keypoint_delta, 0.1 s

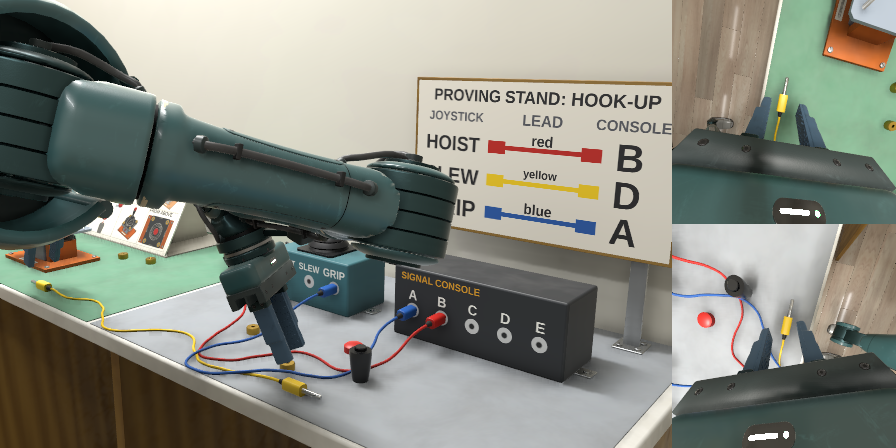R -58 345 815, 36 93 -9, -27 1 -96, 36. L -522 342 1206, -28 93 25, 65 -1 76, 36. Base. Camera 406, 0 23 97, 100 0 0

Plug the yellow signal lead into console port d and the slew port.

R501519499 L502517499498500501498500501
